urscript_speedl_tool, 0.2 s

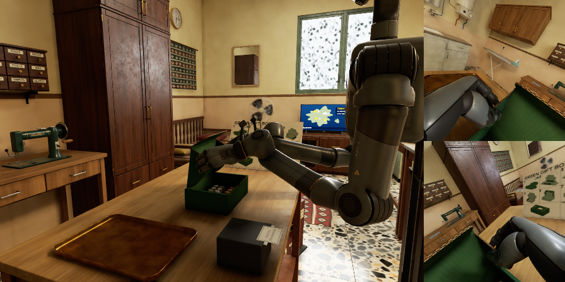R 60 215 1137, -87 49 -5, -6 0 100, 0, tips 17 37 123, 24 55 125, 6 53 124, -14 60 120. L -37 218 920, -56 49 67, 78 2 63, 1, tips 17 -37 123, 24 -56 125, 6 -54 126, -13 -56 120. Camera 400, 0 15 99, 100 1 0

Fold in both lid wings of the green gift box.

speedl(in_tool([-0.093, -0.034, -0.026, -0.02, 0.19, 0.00]), a=5) # right
rq_move(255) # right
set_thumb([0.000, 0.000, 0.000]) # right
set_index([0.000, 0.000, 0.000]) # right
set_middle([0.000, 0.000, 0.000]) # right
set_ring([0.000, 0.000, 0.000]) # right
speedl(in_tool([-0.094, 0.038, -0.026, 0.01, 0.21, -0.01]), a=5) # left
rq_move(254) # left
set_thumb([0.000, 0.000, 0.000]) # left
set_index([0.000, 0.000, 0.000]) # left
set_middle([0.000, 0.000, 0.000]) # left
set_ring([0.000, 0.000, 0.000]) # left
